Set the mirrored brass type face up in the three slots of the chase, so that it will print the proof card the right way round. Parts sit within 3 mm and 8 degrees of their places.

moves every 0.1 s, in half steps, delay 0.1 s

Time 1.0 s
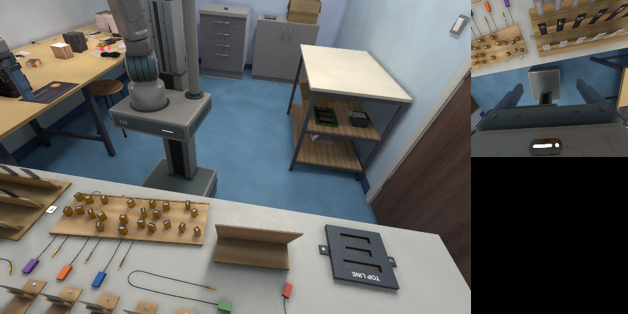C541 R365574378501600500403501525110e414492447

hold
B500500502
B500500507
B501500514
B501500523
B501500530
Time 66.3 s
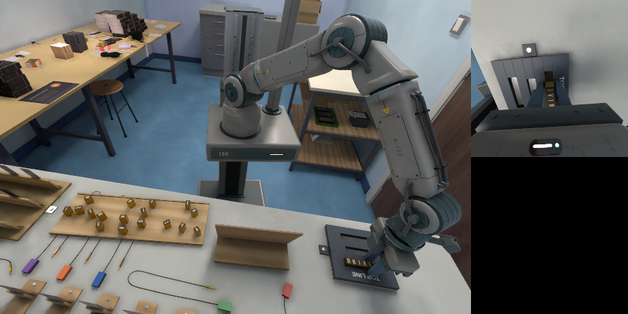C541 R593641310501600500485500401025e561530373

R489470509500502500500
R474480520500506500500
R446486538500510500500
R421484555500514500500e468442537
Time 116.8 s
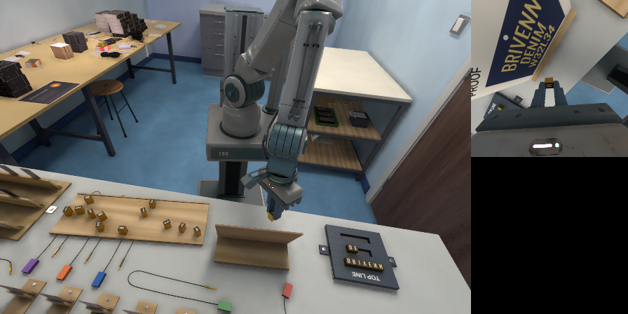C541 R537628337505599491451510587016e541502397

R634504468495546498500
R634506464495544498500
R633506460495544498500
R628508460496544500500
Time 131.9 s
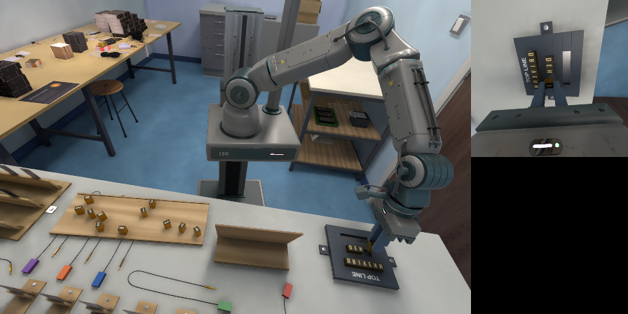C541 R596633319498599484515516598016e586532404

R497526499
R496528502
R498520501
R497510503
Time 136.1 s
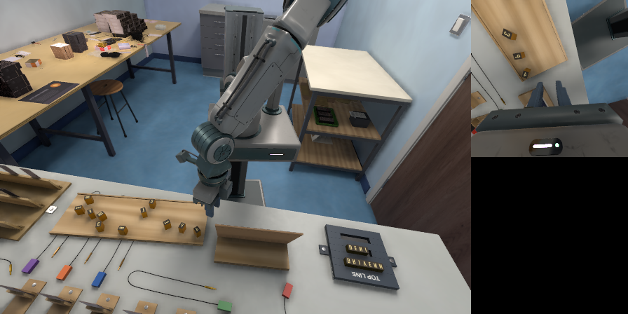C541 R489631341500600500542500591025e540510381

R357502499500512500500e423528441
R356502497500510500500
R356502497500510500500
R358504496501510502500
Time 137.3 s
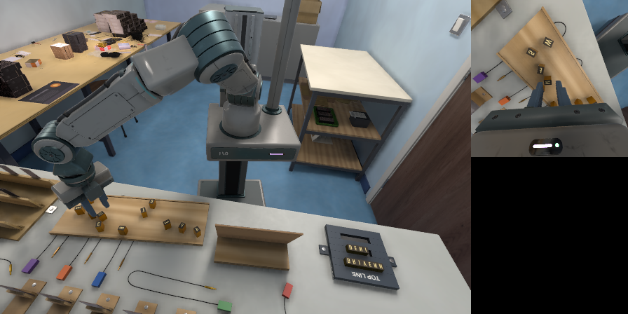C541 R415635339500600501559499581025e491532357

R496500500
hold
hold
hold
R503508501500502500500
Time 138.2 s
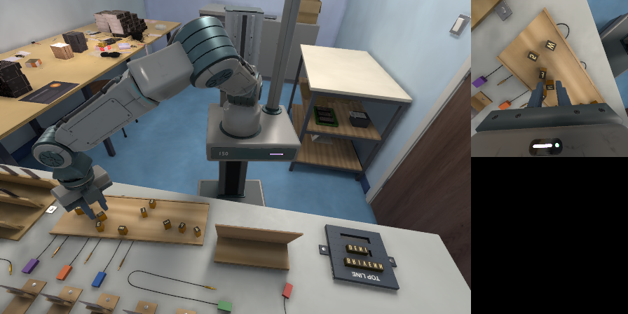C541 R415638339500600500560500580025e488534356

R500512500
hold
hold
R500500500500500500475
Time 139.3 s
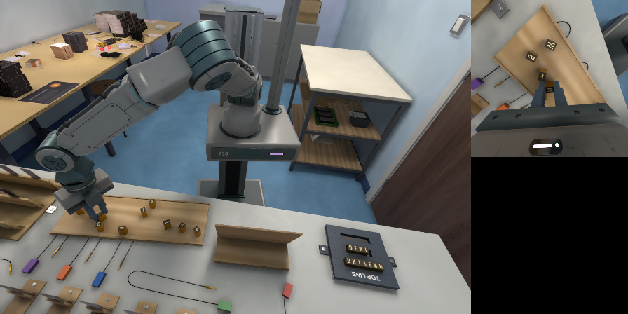C541 R415640339500600500560500580016e488536356

R500462500
R503454501
R516464502500492500500
R532478504500482500500
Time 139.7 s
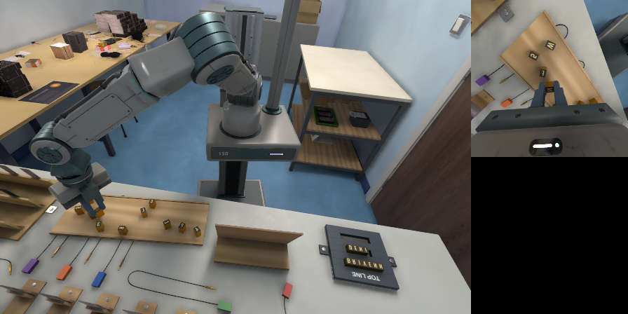C541 R415634339500600500560500580016e489532357

R564490508502464499500e544466516
R593488511504448498500e560452525
R619488511504434498500e574442536
R630488511504428498500e575438545
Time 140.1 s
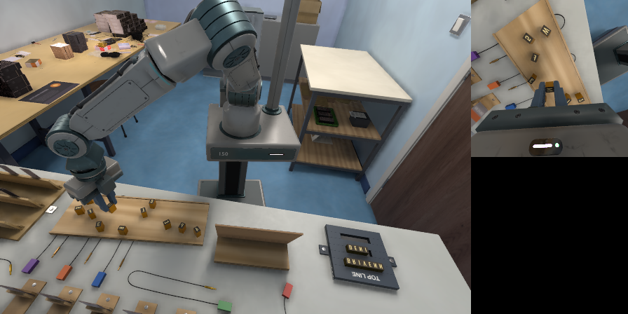C541 R426631341500600501540499592016e498525361

R634494509504426498500
R635494507506426498500
R634494505504424500500
R635496502504424500500
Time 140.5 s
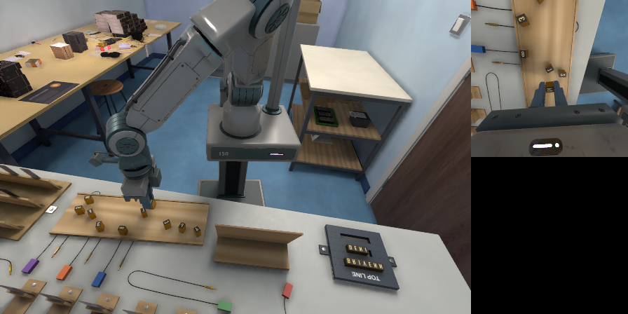C541 R453629343499600503490497599016e512513371

R634496500504426500500
R635498496504426500500
R634498494503426501500
R635498491503426503500e553482545
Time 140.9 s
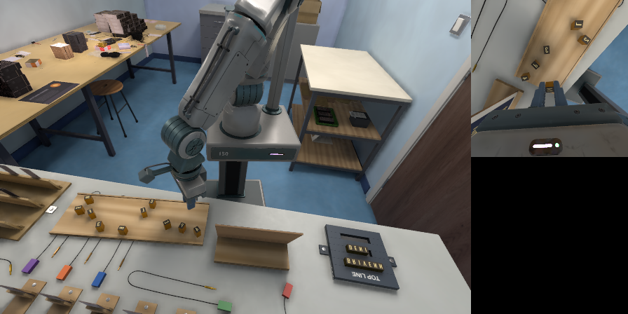C541 R480628343496600505441494581016e524505383

R634498490503426503500e554488540
R635500485503426503500e550494536
R634500483501426502500e543496530
R633500481501426502500
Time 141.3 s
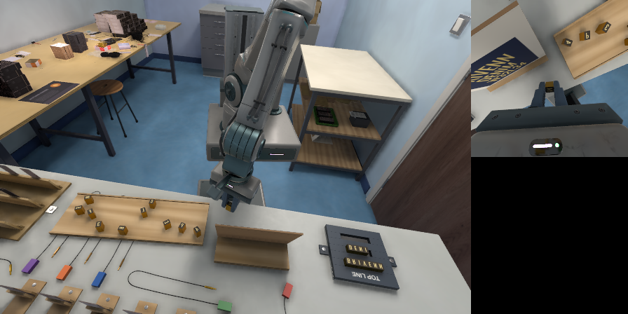C541 R507628341492600504409491540016e534502391

R634500479501426502500
R633502475499424503500
R632504473499424503500
R633504471499426503500
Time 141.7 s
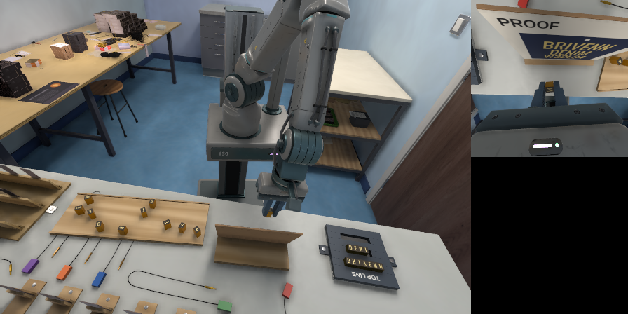C541 R533628337489599499401489489016e542503395

R634504468499426503500
R633504466499426503500
R631504465496426502500e546528490
R630506463496426502500e544532486
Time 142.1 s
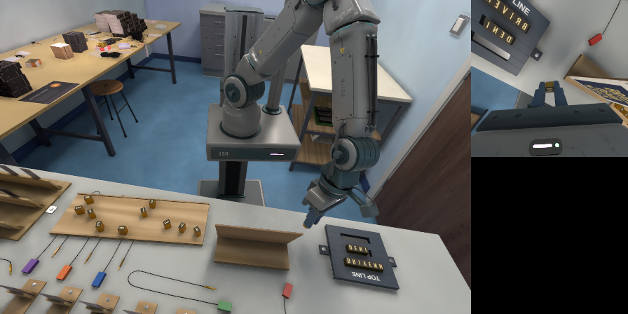C541 R560629331489599492420487441016e551507394

R627508462496426502500
R621510463496430502500
R603510466497442499500
R582510473497454499500
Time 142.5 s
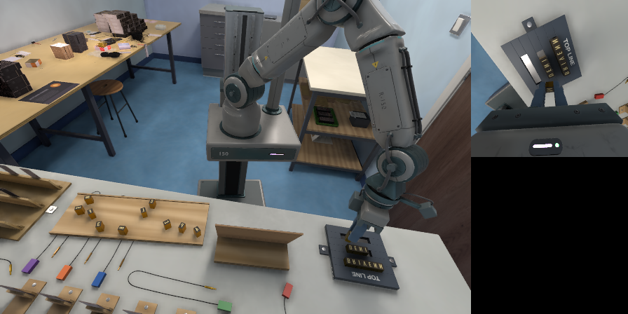C541 R586630323493599486460484410016e559514390

R554508480497468499500
R533506486498480501500
R515504494500490500500
hold
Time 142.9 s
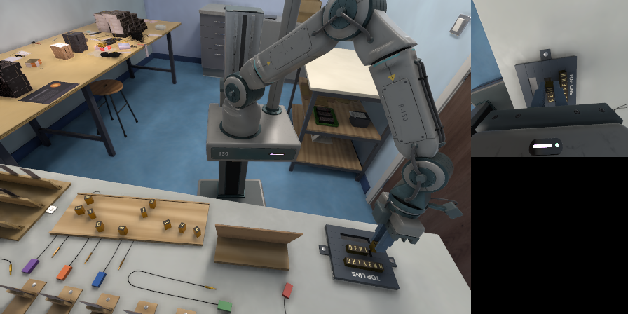C541 R598632319497599483482483403016e562519386

hold
hold
hold
R498510501
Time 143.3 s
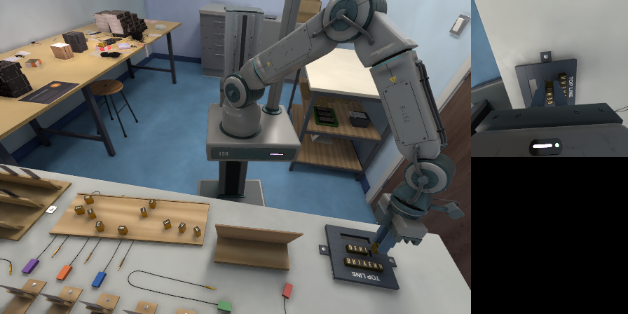C541 R599633319498599483485483403016e562520385

R496520502
R494522500
R492514501
R494510500
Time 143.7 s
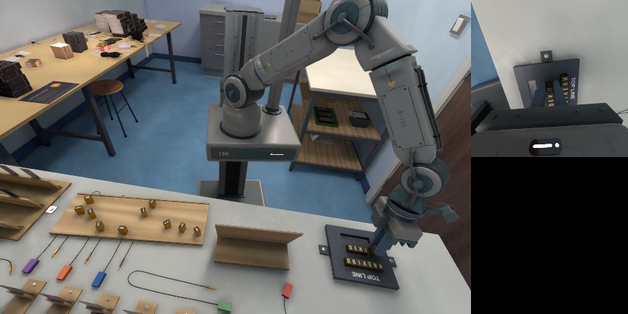C541 R599636319498599483485483403016e563521384

R498510501
R502508504
R500504506
R500504504508500499500
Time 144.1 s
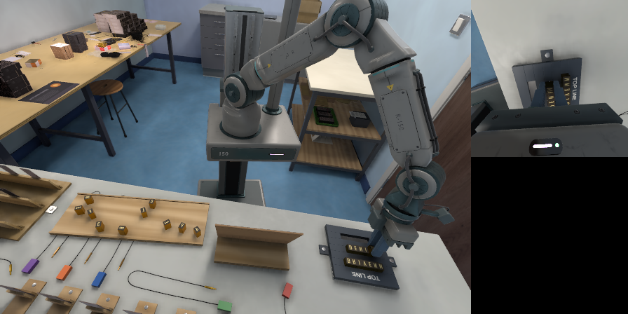C541 R598638319498599483485483403016e563522384

R499508498518500497500
R499514498524500496500
R498514496522500495500
R499510498516500498500
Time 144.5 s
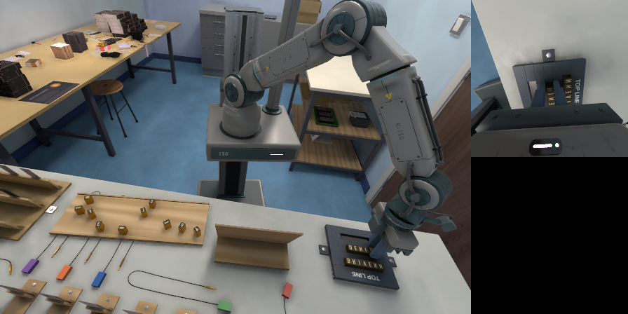C541 R598640319500600495485495401016e561524378

R499506498
hold
R500504500
hold
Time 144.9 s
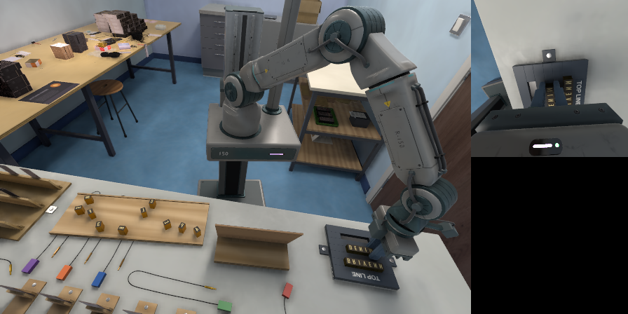C541 R598640319500600501485501401016e559527375

hold
R500502500500500500510
R500500500500500500509
hold
hold
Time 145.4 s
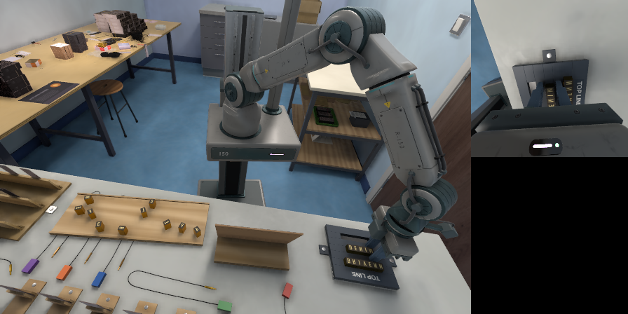C541 R598641319500600501485501401025e559527374

hold
hold
hold
R498498501
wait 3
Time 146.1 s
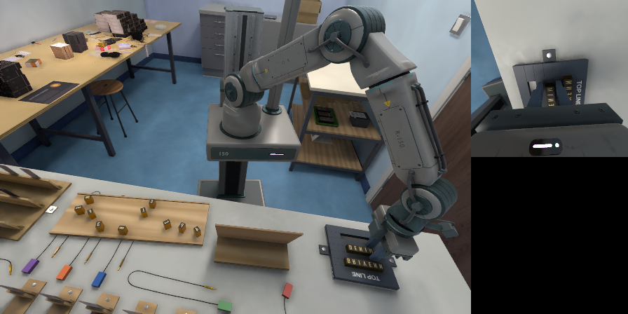C541 R598640319500600501485501401025e559526375

R500486500
R498474501
R487472505500502500500
R471484514500504500500
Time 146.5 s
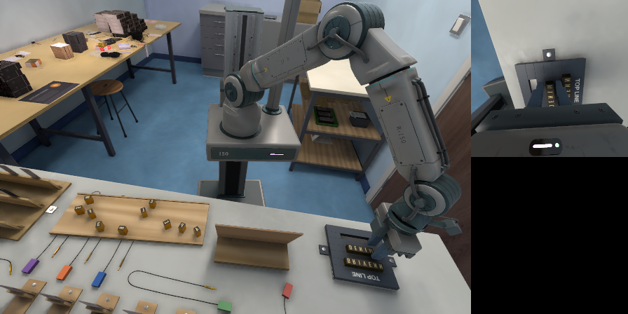C541 R598637319500600500485500401025e558525376

R442490528500510500500
R415488540500514500500
R390488548500516500500
R377488549500518500500e446444536
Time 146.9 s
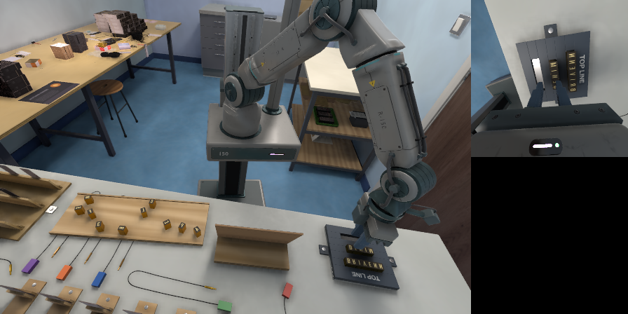C541 R585634325500600500477500403025e553518379

R372492547500520500500
R372492542500520500500
R368494537501518502500
R367494534501518502500
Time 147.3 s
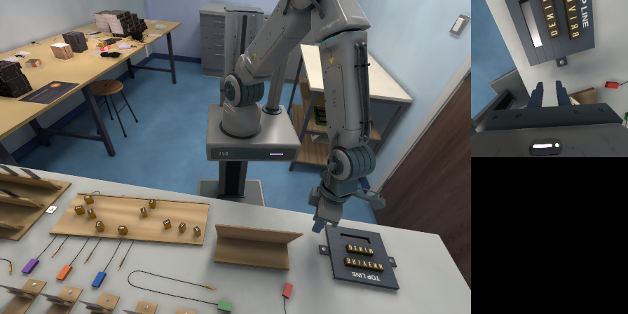C541 R559633334501600500465500407025e541507386

R367494529500520500500
R366494526500520500500
R364496522503518501500
R366496521503518501500
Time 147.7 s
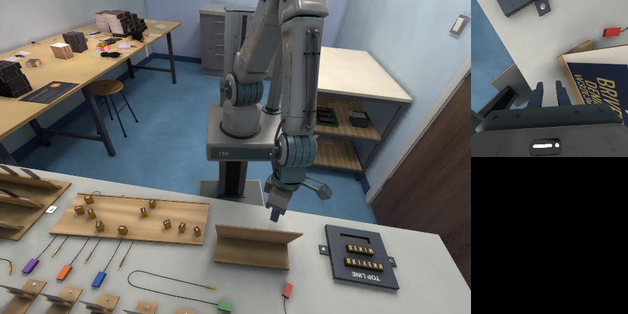C541 R532632340501600499452500412025e528501390

R364498517501520502500
R364498516500520500500e451496503
R365498513500518500500
R364498511501518502500
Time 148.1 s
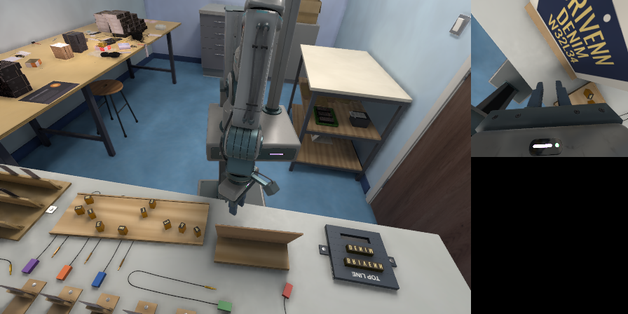C541 R505631343501600500441501419025e516500391

R364498511501520502500
R363500509501520502500
R363500509500520500500
R363502509498518501500
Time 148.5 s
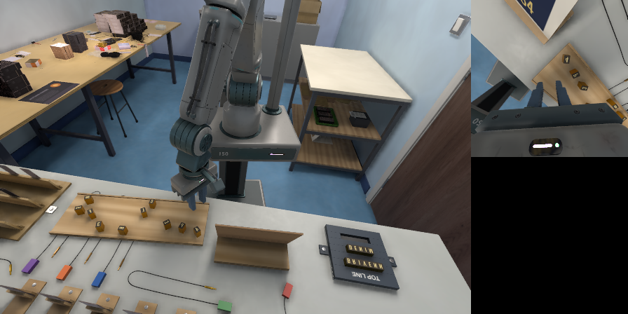C541 R478631345501600500431501428025e505501390

R365502509499518503500
R365502509501518502500
R365502509501520502500
R364504511500520500500
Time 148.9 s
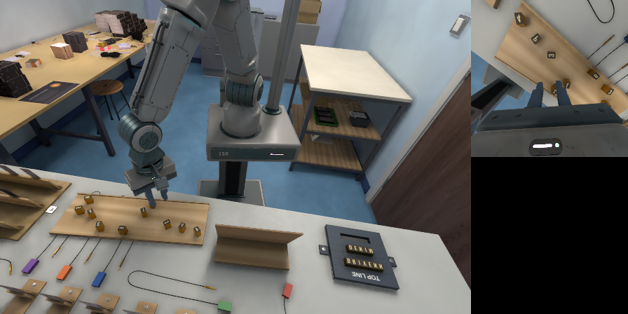C541 R451631347501600500422500437025e492504387

R365504513500520500500e435536479
R366504512500518500500
R369506513501518502500
R377508517499518503500
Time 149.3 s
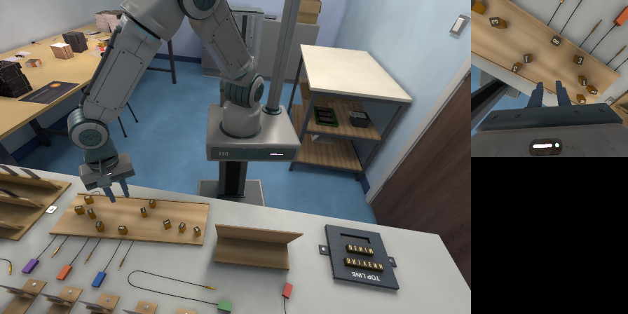C541 R424632349501600500414501448025e479511383

R394508516499516503500
R417508513500512500500
R443508509500508500500
R466508506
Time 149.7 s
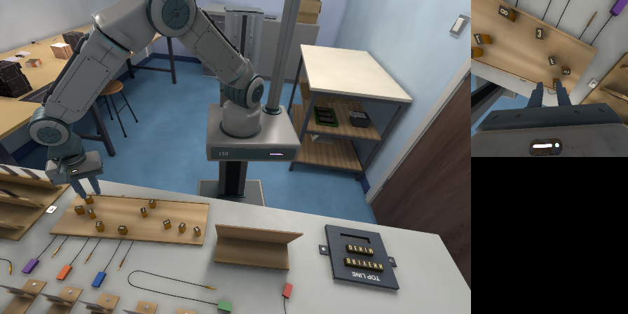C541 R404634352501600500410501457025e466520381

R486504502
R496500500500502500500
hold
hold
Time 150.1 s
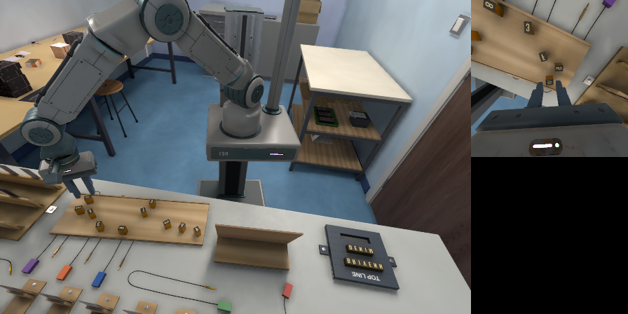C541 R401635352501600500409501459025e463522381

hold
R501508497
R501518497501502502500
R499524498
R499522498500502500500
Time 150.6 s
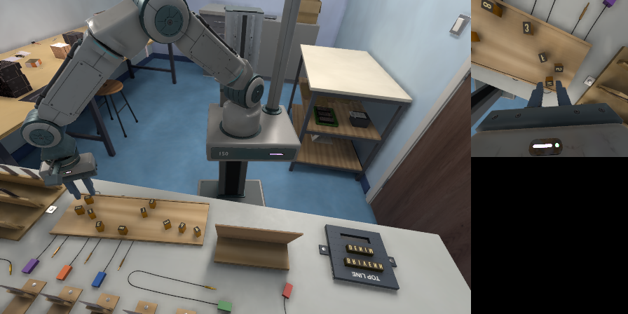C541 R401636352500600500409500459025e463523381

R500516500
R500510500
R500506500
hold
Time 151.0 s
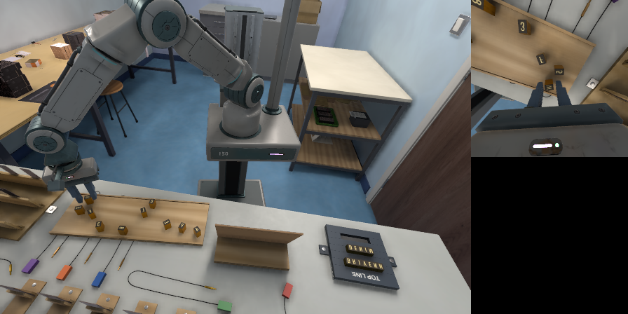C541 R401640352500600500408500460025e462525380

hold
R500500500498500501475
hold
R500500500500500500500
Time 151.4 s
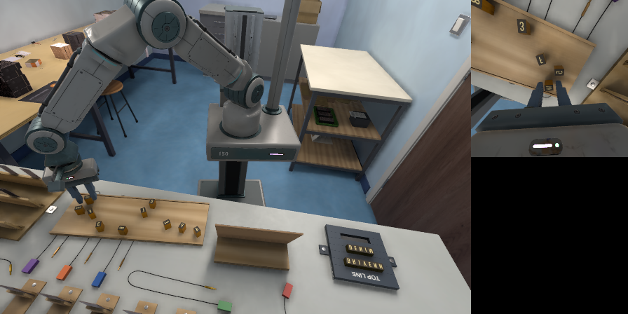C541 R401640352500600500408500460025e461525380

hold
hold
hold
R501488502
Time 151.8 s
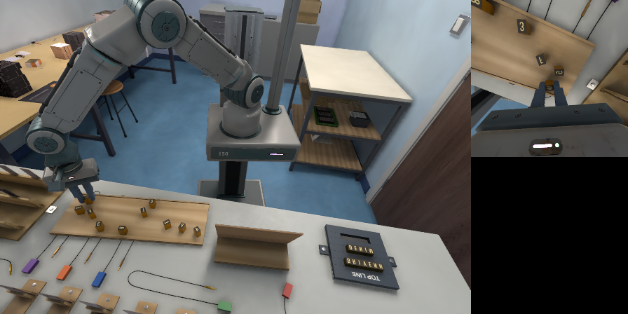C541 R401640352500600500408500460016e461525380

R501476502
R500460500
R504454498e521480504
R514464496500504500500
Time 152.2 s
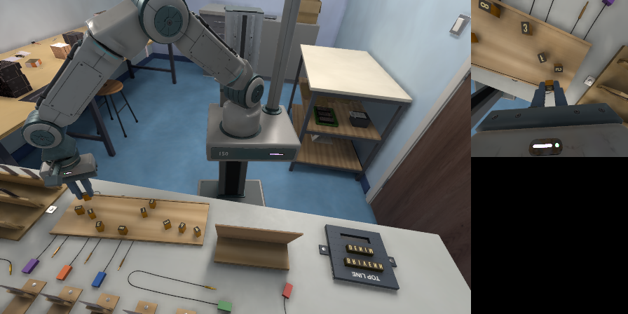C541 R400635352500600500408500460016e463523381

R533480497500512500500
R562488494501522497500
R594488491501530497500
R618488488501538497500
